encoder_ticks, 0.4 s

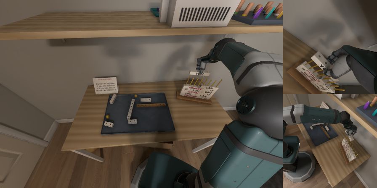R joints -7 19 80 43 -12, 674 79 1053, 4 -12 -99, 96 28 1, 20, tips 15 29 124, 23 64 126, 6 63 126. Torso joints 487. Base. Head 26 49. Camera 10 207 1437, 60 28 -75, 43 -90 0
1972,2269,2953,2538,1912,20,15,29,124,23,64,126,6,63,126,487,0,0,2048,2338,2601

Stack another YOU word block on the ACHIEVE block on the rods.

1977,2306,2940,2510,1916,5,15,39,121,23,59,124,6,58,124,487,0,0,2048,2339,2601
